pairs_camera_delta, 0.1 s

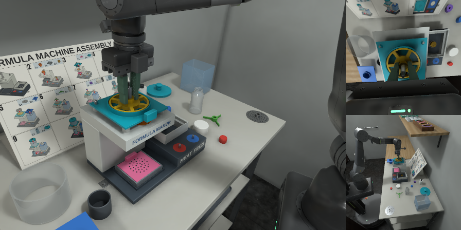R -105 -45 576, -9 84 54, 65 -36 67, 23. Base. Camera 516, 9 -84 -54

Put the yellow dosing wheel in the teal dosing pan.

position x=+0 y=+0 z=+0 rotation rx=+0.0 ry=+0.0 rz=+0.1 grip=+13 | base forward=+0 left=+0 turn_left=+0.0
